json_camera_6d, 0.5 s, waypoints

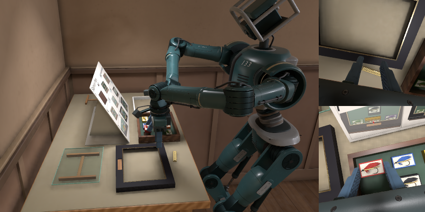R -46 90 1273, -49 82 29, -12 -39 91, 49. L -4 138 1090, -1 92 40, -11 -40 91, 36. Base. Camera 648, 2 -92 -40
{"right": {"position": [-0.046, 0.090, 1.273], "rotation": [-0.866, -0.409, -0.289, -0.118, -0.393, 0.912], "gripper": 0.049}, "left": {"position": [-0.004, 0.138, 1.090], "rotation": [-0.993, 0.034, -0.110, -0.114, -0.400, 0.909], "gripper": 0.036}, "base": [0.000, 0.000, 0.000]}

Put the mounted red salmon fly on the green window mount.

{"right": {"position": [-0.049, 0.106, 1.279], "rotation": [-0.872, -0.402, -0.280, -0.109, -0.398, 0.911], "gripper": 0.039}, "left": {"position": [-0.004, 0.138, 1.090], "rotation": [-0.993, 0.034, -0.110, -0.114, -0.401, 0.909], "gripper": 0.036}, "base": [0.000, 0.000, 0.000]}
